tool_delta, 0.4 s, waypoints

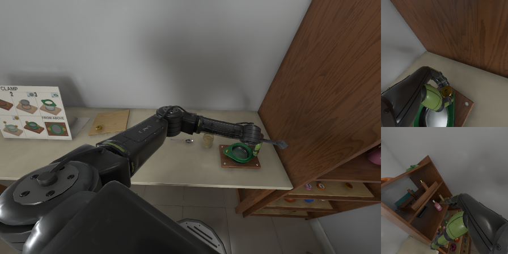R 487 191 -137, -2 37 93, 100 -6 5, 96, tips 15 -12 123, 21 106 124, 4 106 125, -13 107 122, -28 104 102. L 321 551 355, 20 97 -12, -54 0 -84, 24, tips 18 -26 124, 24 -65 125, 6 -65 125, -10 -43 56, -22 -42 51. Base. Head 29 47. Camera 620, 0 73 68, 100 0 0

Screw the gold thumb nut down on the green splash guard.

R500500500t500500500 L501500500508501467515t499507499i500491500m500492500r500500503l501502504 B500500500
